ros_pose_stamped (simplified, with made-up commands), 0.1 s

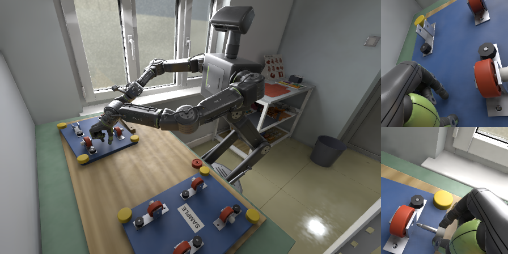R 602 -237 60, 39 14 -91, 33 -95 0, 4, tips 16 34 124, 15 61 125, 7 45 63, -10 43 56, -22 42 51. L 655 0 43, 0 0 -100, -71 70 0, 14, tips 15 -26 124, 15 -67 125, 6 -44 74, -9 -40 66, -21 -39 59. Base. Camera 577 765 565, -37 -77 -52, -92 39 8
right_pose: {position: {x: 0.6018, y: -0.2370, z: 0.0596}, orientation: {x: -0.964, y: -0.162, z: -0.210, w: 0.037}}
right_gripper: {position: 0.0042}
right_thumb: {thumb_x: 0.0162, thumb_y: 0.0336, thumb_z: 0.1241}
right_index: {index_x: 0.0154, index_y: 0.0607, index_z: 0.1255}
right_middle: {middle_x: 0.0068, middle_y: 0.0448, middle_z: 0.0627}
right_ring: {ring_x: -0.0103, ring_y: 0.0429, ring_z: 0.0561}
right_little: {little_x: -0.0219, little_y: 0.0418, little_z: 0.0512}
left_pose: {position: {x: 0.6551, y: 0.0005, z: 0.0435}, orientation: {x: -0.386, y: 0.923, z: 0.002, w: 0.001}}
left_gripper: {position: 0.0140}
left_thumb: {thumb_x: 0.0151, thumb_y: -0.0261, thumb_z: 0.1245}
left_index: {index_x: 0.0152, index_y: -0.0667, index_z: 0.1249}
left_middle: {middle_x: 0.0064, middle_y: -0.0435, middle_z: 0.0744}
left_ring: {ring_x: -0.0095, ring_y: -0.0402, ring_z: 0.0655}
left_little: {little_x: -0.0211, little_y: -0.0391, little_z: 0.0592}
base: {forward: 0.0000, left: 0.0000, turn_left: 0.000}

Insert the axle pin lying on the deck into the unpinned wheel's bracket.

right_pose: {position: {x: 0.6065, y: -0.2347, z: 0.0596}, orientation: {x: -0.963, y: -0.161, z: -0.214, w: 0.039}}
right_gripper: {position: 0.0000}
right_thumb: {thumb_x: 0.0171, thumb_y: 0.0429, thumb_z: 0.1216}
right_index: {index_x: 0.0167, index_y: 0.0509, index_z: 0.1226}
right_middle: {middle_x: 0.0068, middle_y: 0.0449, middle_z: 0.0627}
right_ring: {ring_x: -0.0107, ring_y: 0.0424, ring_z: 0.0556}
right_little: {little_x: -0.0213, little_y: 0.0411, little_z: 0.0514}
left_pose: {position: {x: 0.6546, y: 0.0000, z: 0.0325}, orientation: {x: -0.386, y: 0.923, z: 0.001, w: 0.002}}
left_gripper: {position: 0.0141}
left_thumb: {thumb_x: 0.0149, thumb_y: -0.0259, thumb_z: 0.1245}
left_index: {index_x: 0.0151, index_y: -0.0670, index_z: 0.1249}
left_middle: {middle_x: 0.0064, middle_y: -0.0435, middle_z: 0.0745}
left_ring: {ring_x: -0.0095, ring_y: -0.0402, ring_z: 0.0656}
left_little: {little_x: -0.0214, little_y: -0.0391, little_z: 0.0601}
